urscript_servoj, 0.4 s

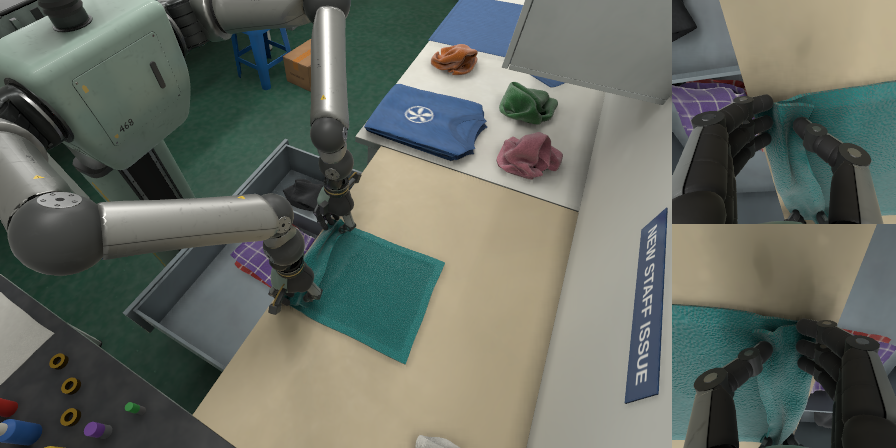R joints 101 17 -124 90 -59 12 -31, 545 -101 803, -3 2 -100, -97 -23 2, 24, tips 0 -21 143, 23 22 145, 0 20 145, -23 21 146. L joints 103 21 -127 96 -57 11 -28, 525 122 803, -3 -2 -100, 98 -21 -3, 20, tips 0 19 144, 23 -20 146, 0 -19 146, -23 -20 146. Torso joints 689. Base. Camera 832 -357 1592, -32 49 -81, 87 49 -4
servoj([1.7543, 0.3003, -2.1605, 1.5663, -1.0292, 0.2046, -0.5357]) # right
rq_move(207) # right
set_thumb([0.000, -0.021, 0.143]) # right
set_index([0.023, 0.022, 0.145]) # right
set_middle([0.000, 0.020, 0.145]) # right
set_ring([-0.023, 0.021, 0.146]) # right
servoj([1.7948, 0.3588, -2.2094, 1.6736, -0.9878, 0.1876, -0.4926]) # left
rq_move(214) # left
set_thumb([0.000, 0.019, 0.144]) # left
set_index([0.023, -0.020, 0.146]) # left
set_middle([0.000, -0.019, 0.146]) # left
set_ring([-0.023, -0.020, 0.146]) # left
set_torso([0.689])
set_base([0.000, 0.000, 0.0000])

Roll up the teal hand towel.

servoj([1.7522, 0.3044, -2.1605, 1.5766, -1.0309, 0.2018, -0.5310]) # right
rq_move(218) # right
set_thumb([0.000, -0.017, 0.144]) # right
set_index([0.023, 0.019, 0.146]) # right
set_middle([0.000, 0.018, 0.146]) # right
set_ring([-0.023, 0.018, 0.146]) # right
servoj([1.7941, 0.3532, -2.2103, 1.6724, -0.9970, 0.1945, -0.4895]) # left
rq_move(227) # left
set_thumb([0.000, 0.015, 0.143]) # left
set_index([0.023, -0.017, 0.146]) # left
set_middle([0.000, -0.016, 0.146]) # left
set_ring([-0.023, -0.017, 0.146]) # left
set_base([0.000, 0.000, -0.0001])
